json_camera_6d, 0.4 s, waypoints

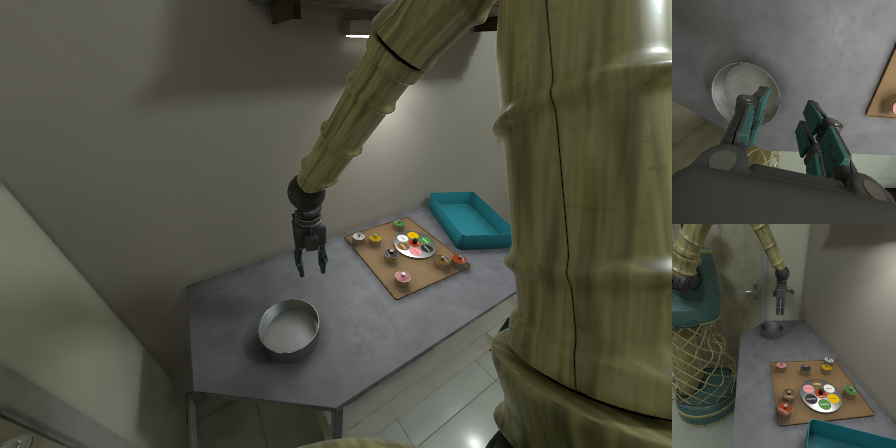R -70 115 695, -1 81 58, 97 -13 20, 46. Base. Camera 718, 0 -81 -58
{"arm": {"position": [-0.070, 0.115, 0.695], "rotation": [-0.243, -0.565, 0.789, 0.970, -0.131, 0.205], "gripper": 0.046}, "base": [0.000, 0.000, 0.000]}

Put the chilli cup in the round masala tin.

{"arm": {"position": [0.068, 0.100, 0.749], "rotation": [-0.174, -0.570, 0.803, 0.985, -0.101, 0.141], "gripper": 0.046}, "base": [0.000, 0.000, 0.000]}
